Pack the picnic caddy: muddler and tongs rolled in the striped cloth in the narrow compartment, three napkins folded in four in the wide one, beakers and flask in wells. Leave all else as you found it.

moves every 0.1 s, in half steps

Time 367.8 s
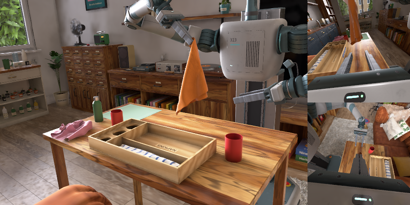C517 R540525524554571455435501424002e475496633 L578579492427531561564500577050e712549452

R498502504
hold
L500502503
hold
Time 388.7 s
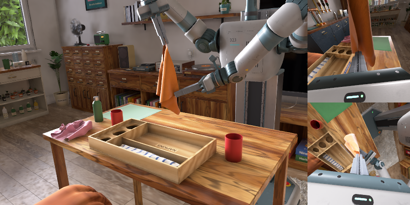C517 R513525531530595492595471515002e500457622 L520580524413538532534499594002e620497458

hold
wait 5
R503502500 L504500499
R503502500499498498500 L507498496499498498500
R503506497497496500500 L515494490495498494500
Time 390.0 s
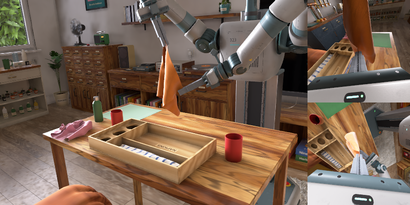C517 R513527530532594489593471523002e498459623 L525576520416547528532502595002e623485462

R503516495486482499500 L541476468487498475500
R503516495486482499500 L543474467487500475500
R505516493486482499500 L544474466487502475500e542394564
R504514492486484499500 L544474466486504473500e544398565
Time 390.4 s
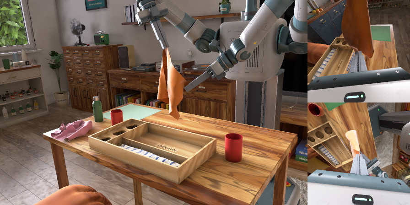C517 R513530529534593485590472534002e494462624 L532572514424560524533504594002e628469471

R503514495486482499500 L543476467487504472500e544408565
R503514495486482499500 L543476467487506472500e547426554
R503516495484482500500 L543476467487506472500
R502518493484484500500 L542476466486508470500
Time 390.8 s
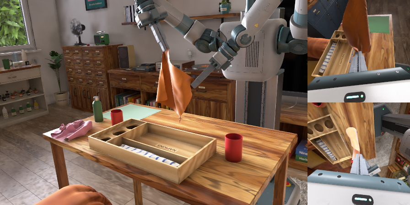C517 R513532528536591481586475545002e491466626 L539568509435573521537506593002e634456480

R505518493484484500500 L542476466486508470500
R505522493484484500500 L539476468483508470500e543474511
R503524495484484500500 L534476466483508470500e535480508
R503526495484484500500 L530476465480508470500e527488504
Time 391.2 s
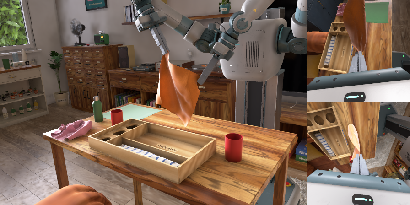C517 R513535527538589476581480555002e488470628 L545564503450585517542507590002e640451483

R503528495484486500500 L530476465482508468500e520496496
R503528495484486500500 L532476466480510467500e515504490
R503528495483486501500 L532476466480510467500e509510485
R503528495483486501500 L532476466480510467500e500514482
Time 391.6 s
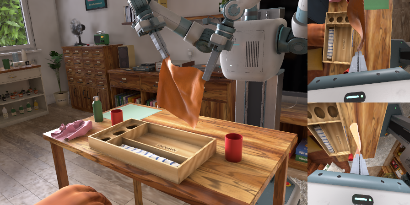C517 R513540526541587472576485563002e485475630 L549559498467594509549509587002e642451482

R503528495483484501500e479536509 L530476465483512467500e495518481
R505528493483484501500e477542506 L530476465483512467500e486520480
R505528493483486501500e475546508 L532476466485514466500e480522483
R505528493483486501500 L530476467485514466500e475524482
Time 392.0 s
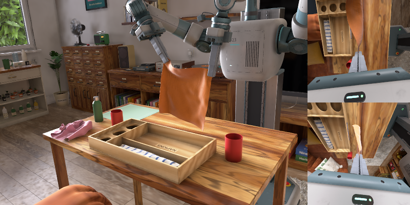C517 R513544525543584467570492570002e481482632 L554555492486599502556507583002e641454479

R503526495483486501500 L531476469486514465500e470526483
R503524495486488501500 L528480471487514469500e470528483
R503520497487490500500 L525484474491512474500e473528483
R503516497 L519488482493508482500e481520490
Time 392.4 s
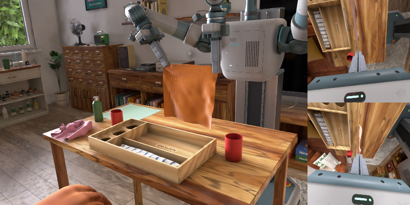C517 R513548524545581463566498575002e478488634 L557551487503600496563501578002e636459476

R504510499494496502500 L513494487495506488500e486510496
R503506500
L507500496
hold
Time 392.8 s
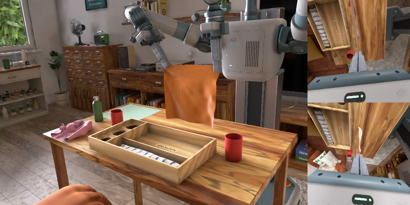C517 R514549524545581462565500576002e478489634 L558550486506600495565500576002e635461475

hold
hold
hold
hold
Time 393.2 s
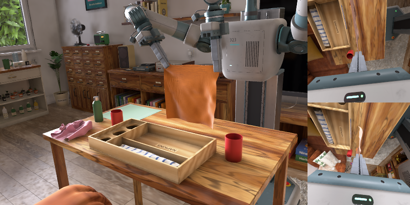C517 R514549524545581462565500576002e478489634 L558550486506600495565500576002e635461475

hold
hold
hold
hold
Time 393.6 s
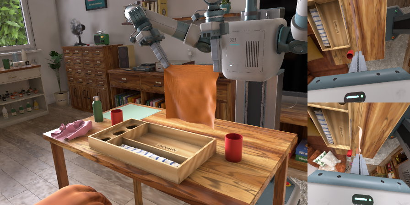C517 R514549524545581462565500576002e478489634 L558550486506600495565500576002e635461475

hold
hold
hold
hold
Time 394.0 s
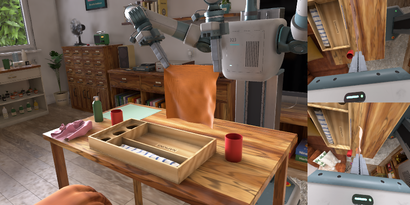C517 R514549524545581462565500576002e478489634 L558550486506600495565500576002e635461475

hold
hold
hold
hold
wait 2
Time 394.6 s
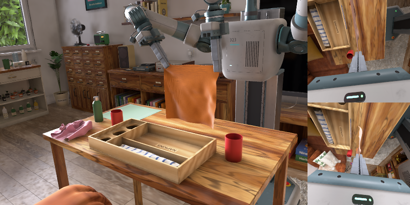C517 R514549524545581462565500576002e478489634 L558550486506600495565500576002e635461475

R497504500 L503506497
R496508498 L502510496
R491518492 L497520490
R486528486 L492530484
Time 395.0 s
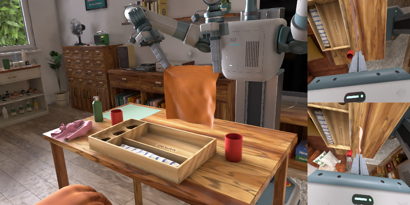C517 R513550523545581462565500576002e477490634 L558551486506600495565500576002e634461475

R483538483 L486542480
R484546484 L488550482
R497550497501500502500 L498552494e480514498
R510550512 L512550511
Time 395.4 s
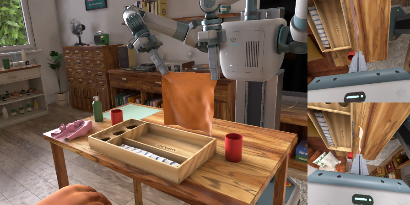C517 R511556520545581462564500576002e476492631 L555558483506600495564500576002e631465472

R524548529 L526548528
R532546541 L535548539
R537544545e496518527 L540548542
R538546546503500500500e493526529 L541548544502500499500
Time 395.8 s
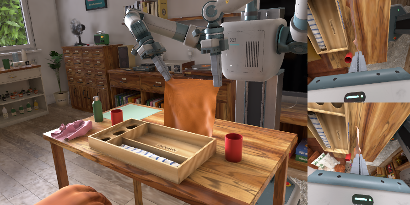C517 R515564526545581462565500576002e475495635 L559566488506600494564501576002e630465473

R538546546504500499500e493526526 L543548545503500497500
R538546549506500498500 L542548548505500496500
R541546549506500498500 L542548548505498496500e494498505
R541546549507500499500 L542548548505498496500e492498506
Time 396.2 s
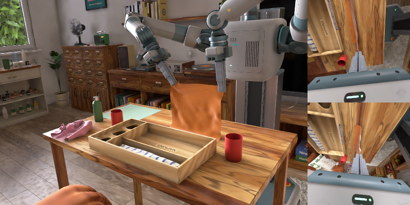C517 R521571533546581463565498576002e474500639 L565573496508600496564498576002e630466472

R541546549507500499500e498518517 L544548547505500496500
R541546549507500499500e495528519 L545548548505500496500
R541546549509500498500 L545548548506500495500
R541546549 L544548550
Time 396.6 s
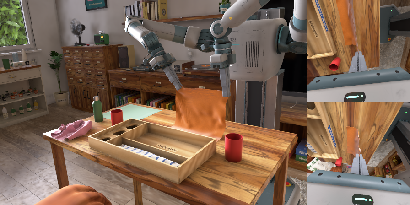C517 R528578541547582466564495576002e473505643 L572580503510600498564495577002e628466473

R538546549509500498500 L542548548506500495500
R540544548 L543546545
R536540543507500499500 L540542542505500496500e487504506
R531534537e499516511 L535536536e488500507
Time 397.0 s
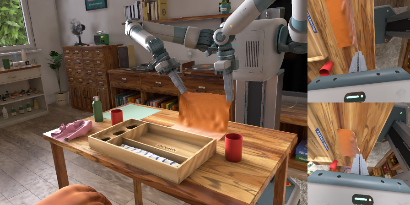C517 R534585548548582469564492576002e473508645 L578587511512599501564492576002e624468473

R523526528504500499500e498518510 L527528527503500497500e492500506
R515518518504500499500e498518507 L518518516
Re498510504 L510512510
R504506505
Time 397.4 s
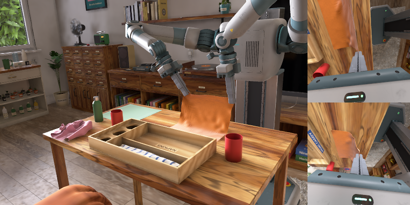C517 R537588551549582470564490576002e472511646 L581590514513599502564490576002e622469474

hold
L506502501
hold
hold
R500504500 L503504497502500499500
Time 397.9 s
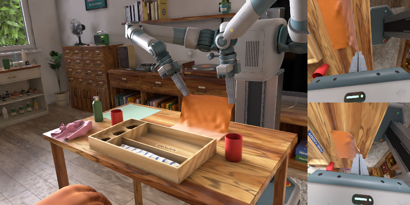C517 R537589552549582470564489576002e472512647 L581590514513599502564490576002e622469474

R496506498503500500500 L499508496
R490514490506500498500 L493516488505500496500
R480522483510500497500 L485524482505498493500
R473530473515498496500 L477532472510498490500
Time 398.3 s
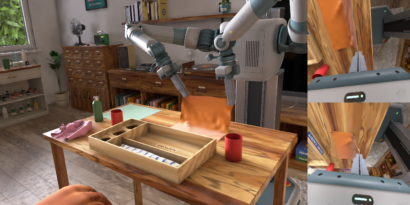C517 R536590550550582472564487576002e472512644 L579592513514599504564487576002e621472472

R466536466516498494500 L472536466514500489500
R462538461519498492500 L468538461515500487500
R461538457522500492500 L466536458517500486500
R461536457524500491500 L467536457517500486500
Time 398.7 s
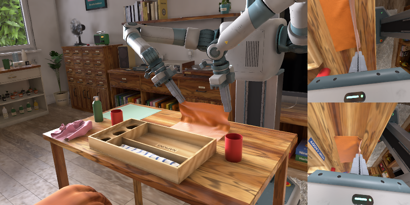C517 R530596544554582481562476575002e470514634 L574597507522597512563477574002e619483465

R461534457524498491500 L467536457518500485500e491590461
R463536455522498492500 L470538457517500486500e489590465
R464540457521498493500 L471542459517500486500e482584476
R467546460517498496500 L472546460514500489500
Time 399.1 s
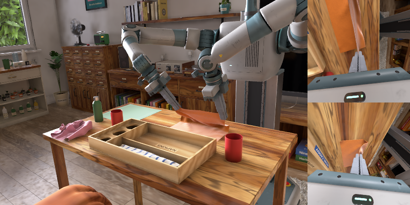C517 R524602537559580491560464572002e469517620 L568603500530593522560464571002e616499460

R468550464515498496500 L475552464512500490500
R469556469512498498500 L476554468511500491500e476572494
R474558472510498500500 L480558470508500491500e482580491
R479556478510498502500 L485556476505500493500e482574494
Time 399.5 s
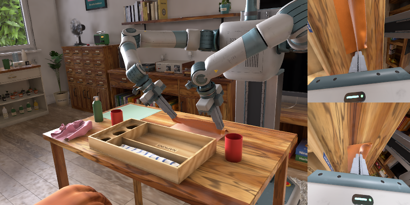C517 R518610531561579498558457569002e470523610 L563611495535589529558455568002e612512458

R484550484 L490552482503500495500e487556497
R491538492 L495538488e488532502
R495524497 L499526493
R497514500
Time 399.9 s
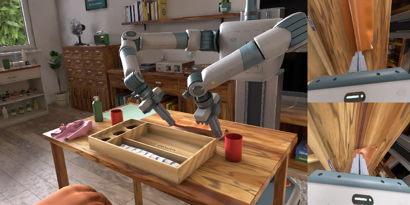C517 R517617529561579500558456569002e470526605 L561618493537588531557453568002e610520458

hold
hold
hold
hold
R498500501501498502514 L504504499500500500514
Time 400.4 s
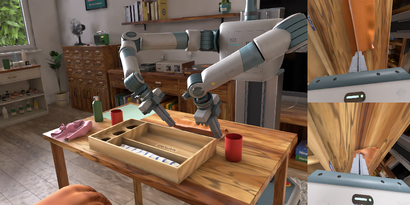C517 R516618529561580500558456569002e470527605 L561618492537588531557453568002e610520458

hold
hold
R503500500501500502500
hold
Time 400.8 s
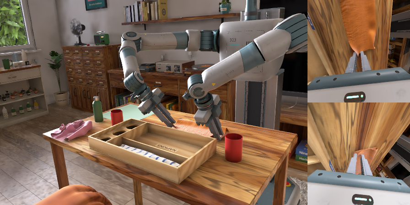C517 R516617529560580501558456569016e470527604 L562619492537588531557453568016e610521458

hold
hold
R502498499 L500498500
R499496498 L499494498
R492486499 L496486495
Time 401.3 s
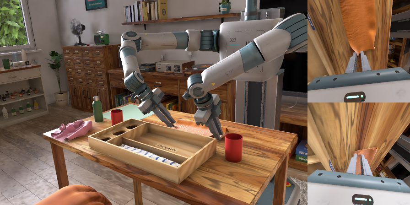C517 R516617529560580501558456569016e470526604 L561618492537588531557453568016e610520458

R486478501 L492476491
R480468501498498501500 L490466488498500501500
R479464499497496503500 L489460486
R485464497494490505500 L493460485497498505500
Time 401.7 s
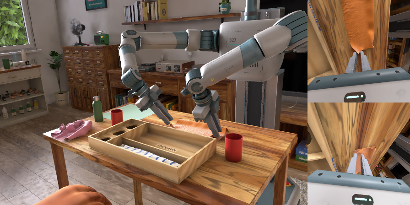C517 R513613529560580501557457569016e470524606 L559613490536588530557453568016e610518458

R495466497490484510500 L499462486496498508500e522458495
R507472496486476514500 L509466485495498512500e535452489
R516476497481472518500 L514470486494496515500e543452486
R523478496480468519500 L517474486494496518500
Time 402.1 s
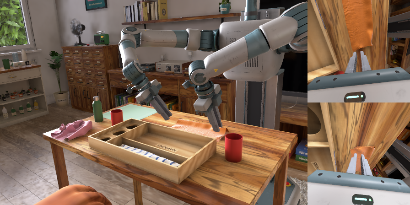C517 R513608528554584501552466578016e471520606 L559607488531591528558459570016e615512456

R526480497480466519500e508456491 L520476486493496519500
R526480497481464521500 L520476486493496519500
R526482497481462521500 L520476486493496519500
R526482497481462521500 L520474486493496519500
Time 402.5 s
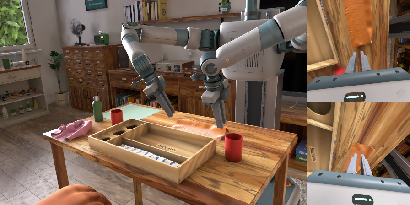C517 R516604528544590501538480590016e472514605 L562603486520595525561468573016e625506453

R525480495484464521500 L520474486493498519500
R525482495484464521500 L518474488493498519500
R526482494485464520500 L520476489491498518500
R529488494487462519500 L518478490493498516500
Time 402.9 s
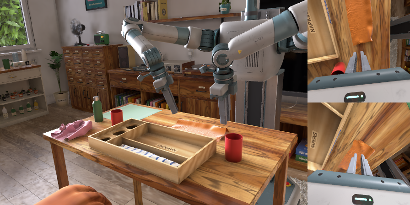C517 R520601527532595500519493598016e473508602 L565599483509597521563478575016e635501451

R529492494488462517500 L519482495496498514500
R530498493489462515500 L516484494496500511500e540474498
R530502493490460513500 L516486497496500508500
R532506492489460512500 L514486499496500508500
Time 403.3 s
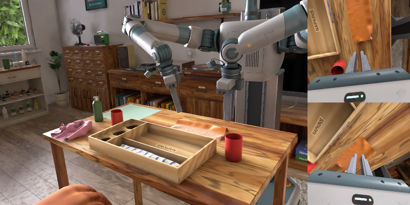C517 R525600526524597500498500600016e475505597 L568596482502598518564485576016e641497450

R532508492492460512500 L516486500496500508500
R534510490492460512500 L516488500496498508500
R534510490493460511500e520482458 L514486499496500508500
R532510492493460511500 L514486499496500508500
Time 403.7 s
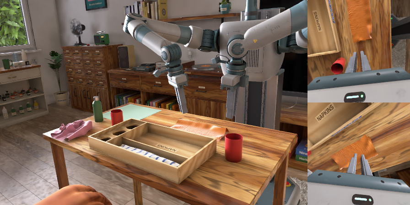C517 R530601524517599500475504597016e478504591 L570593482497599516564489576016e647495449

R532508492493460511500 L516486500498500507500
R532508492493460511500 L514488501498500507500
R532508492496460511500 L513488500497500505500
R532508492496460511500 L513488500495500507500
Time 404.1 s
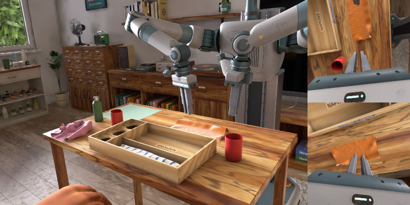C517 R535602522511599500453505588016e481502584 L572591482493599515564493576016e651493449

R531510490496460511500 L514486499495500507500
R532508492496460511500 L516488500496500508500
R532508492498462510500 L514488501498498507500
R528508493498466510500 L513488500498498507500
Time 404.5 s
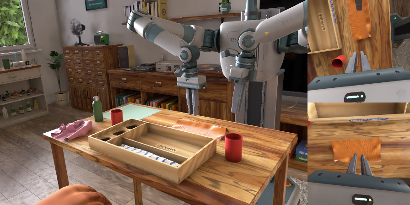C517 R540603521504600500434503575016e485502576 L574589481489599512564497577016e656492449

R523508494499470508500 L510490500497500505500
R516506497499478506500
R512504498 L505498503
R506502501500494503500
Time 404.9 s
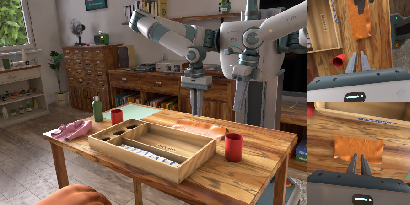C517 R543604520501600501424500565016e487502572 L576587481487599511564500577016e659491449

R503502500
hold
hold
hold
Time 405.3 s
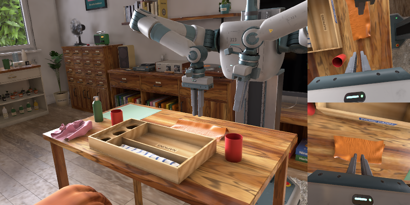C517 R544604519500600500423499564016e488501571 L576587481487599511564500577016e659491449

hold
hold
R500502503
L500502503
hold
hold
L500500503
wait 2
R498504501500500500534
R498510501
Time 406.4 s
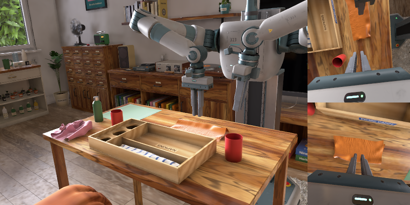C517 R543604519500600501423499564017e488501571 L576587481487599511564500577016e659491449

R498524501e500498500
R501536502 Le503490503
R500552500
R500560500
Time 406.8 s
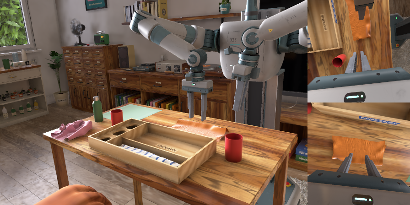C517 R543609519500600501423499564050e488504569 L576587481487599511564500577016e659490449

R500562500
R500554500
R500540500
R500524500
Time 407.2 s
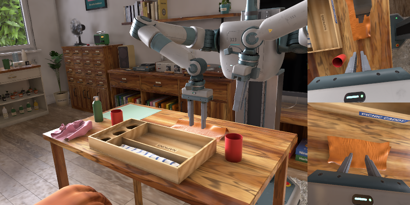C517 R543618519500600501423499564050e488510567 L575587481487599511564500577016e659490449

R501514502
hold
hold
hold
R501504502
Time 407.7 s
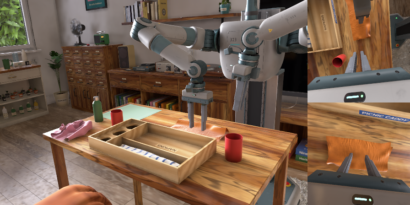C517 R543620519500600501423499564050e488511566 L576587481487599511564500577016e659490449

R501506502
R501508502
R500508503
R500508503
